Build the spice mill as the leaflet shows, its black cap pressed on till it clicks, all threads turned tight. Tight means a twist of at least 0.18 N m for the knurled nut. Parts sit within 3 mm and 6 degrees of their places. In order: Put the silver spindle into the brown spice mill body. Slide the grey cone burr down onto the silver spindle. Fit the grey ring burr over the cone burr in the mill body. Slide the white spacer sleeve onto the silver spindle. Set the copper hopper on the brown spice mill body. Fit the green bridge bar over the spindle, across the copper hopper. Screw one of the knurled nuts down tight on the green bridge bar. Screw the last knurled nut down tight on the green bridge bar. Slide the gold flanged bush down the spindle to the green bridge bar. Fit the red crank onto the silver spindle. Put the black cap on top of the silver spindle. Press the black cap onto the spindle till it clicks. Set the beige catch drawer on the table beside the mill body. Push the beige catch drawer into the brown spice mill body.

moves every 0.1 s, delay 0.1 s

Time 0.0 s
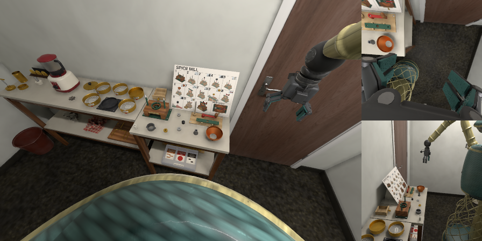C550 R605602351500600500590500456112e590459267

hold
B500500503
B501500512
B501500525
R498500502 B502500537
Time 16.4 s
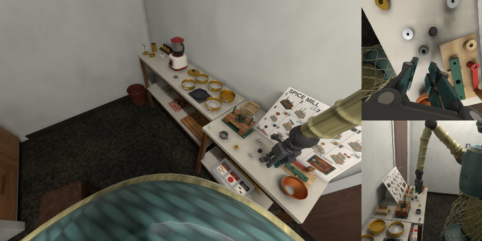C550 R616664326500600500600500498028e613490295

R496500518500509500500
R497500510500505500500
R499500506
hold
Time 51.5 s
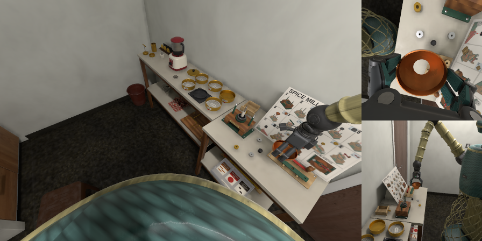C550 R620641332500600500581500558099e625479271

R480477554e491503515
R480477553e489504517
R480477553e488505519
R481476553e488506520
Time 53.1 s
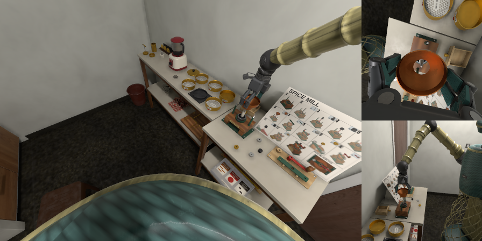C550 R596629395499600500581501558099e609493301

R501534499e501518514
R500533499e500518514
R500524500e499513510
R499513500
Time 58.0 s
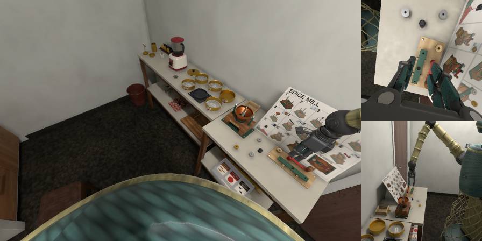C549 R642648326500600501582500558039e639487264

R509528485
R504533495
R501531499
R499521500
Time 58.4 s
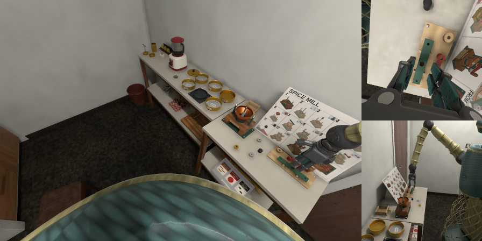C550 R646661320499600500581501558039e643493267

R499510501
R499504500
hold
hold
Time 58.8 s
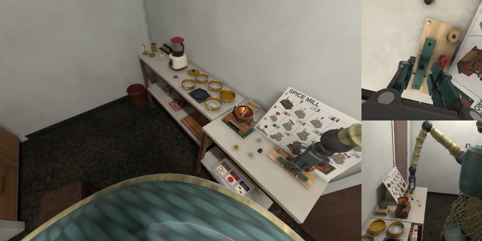C550 R646666320500600500581500558039e643497272

hold
R500502500
R501506500
R501511500
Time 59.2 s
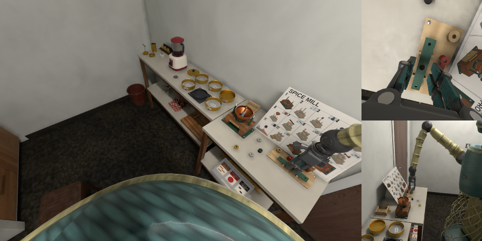C549 R646666320500600500581500558039e643497273

R501514499
R501512499
R500508500
hold
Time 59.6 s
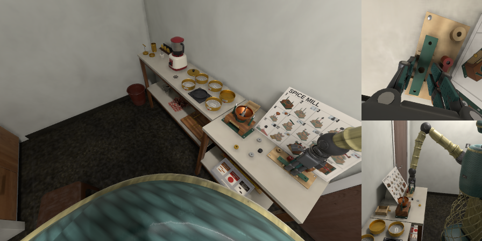C550 R647672320500600500581501558039e643501276

hold
R500500500501500500461
R500500500
hold
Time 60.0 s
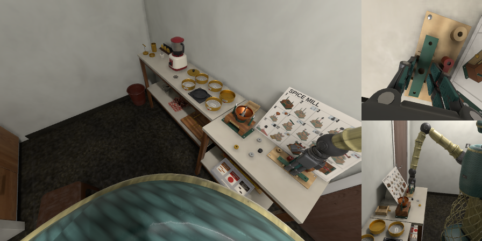C550 R647672320500600501581500558029e643502277

hold
hold
hold
R499494500
R499487500
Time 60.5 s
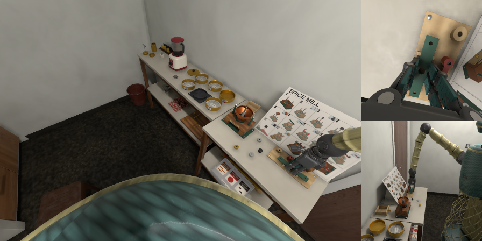C550 R647672320500600501581500558025e643502277

R497476503
R494467507
R487462518
R480463530
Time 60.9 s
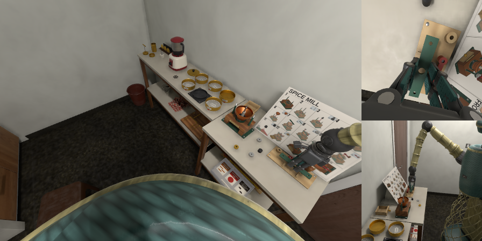C550 R645663322500600501581500558025e642495271

R474468540
R470474545e483493514
R469476547e482496518
R469476547500500500500e482497518
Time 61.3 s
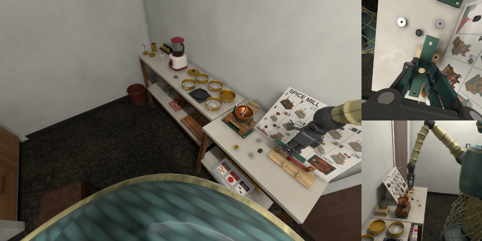C550 R635649338500600500581500558025e634489273

R468476547
R469477547
R469477547
R469477546
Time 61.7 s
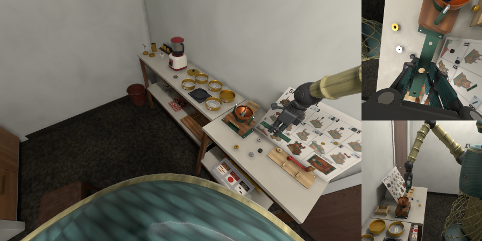C550 R621639359500600500581500558025e625488282

R469476547
R469476547
R471478543
R474480540
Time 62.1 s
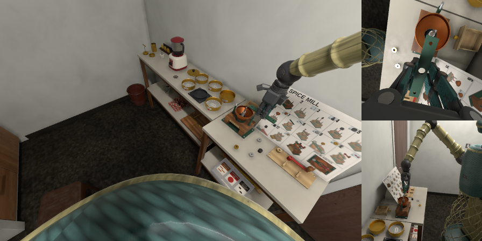C550 R607628379500600500581500558025e616488291

R479485532e488506515
R484492524
R491505514
R496518506
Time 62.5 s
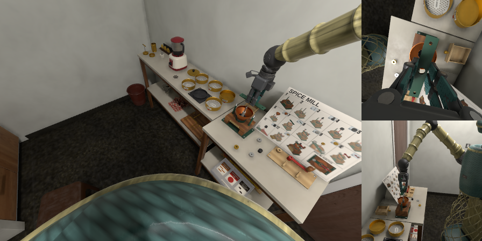C550 R597622394500600500582500558025e609491298

R498527502
R499530500
R500524500
R500515500
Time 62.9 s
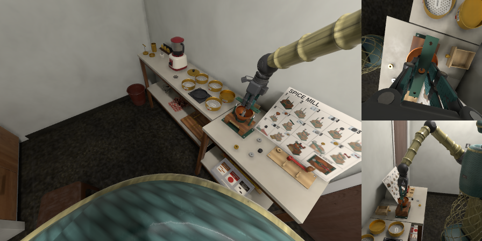C550 R596633395500600500581500558025e608496304

R500506499
hold
hold
hold
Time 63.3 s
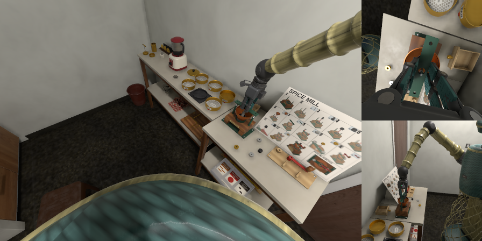C550 R596637395500600500581500558025e608498306

hold
R499500500
R499502500
R499504500
R500505500
R500505500
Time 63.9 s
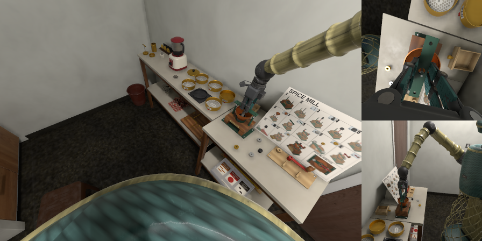C550 R596638395500600500581500558025e608499307

R500505499
R499504499
R499504500
R500505500
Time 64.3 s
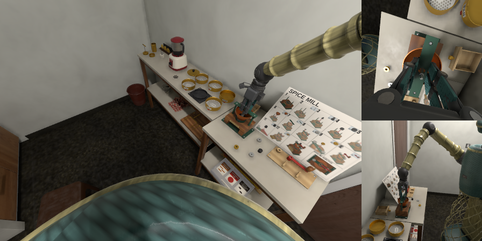C550 R596641395499600500581500558025e608500307

R500505500
R500505500
R500504500
R500503500
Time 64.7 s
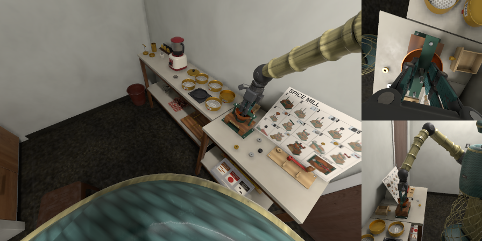C550 R596643395500600500581500558025e608502309

hold
hold
R500501499500500500511
hold
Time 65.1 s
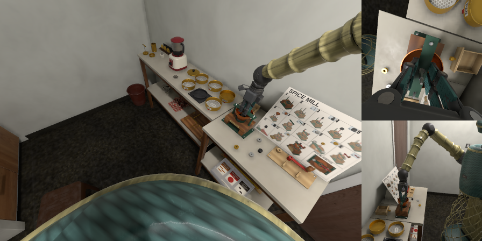C550 R596644395499600501581500558025e608502309

hold
hold
R499498500
R499494500
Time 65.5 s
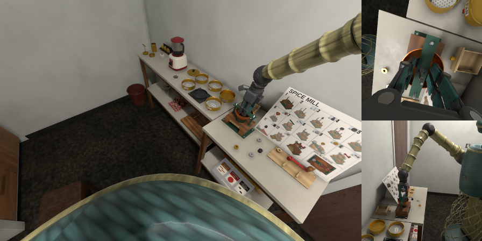C550 R596644395499600501581500558037e608502309

R500488500
R502479498500498499500
R505474493500496499500
R511479486500494500500e516488480
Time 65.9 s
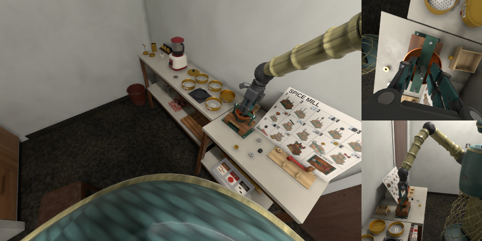C550 R597639395500600501581500559037e608499306

R518490479500490500500
R526504471499484500500
R530513465499479500500
R532518462500475500500
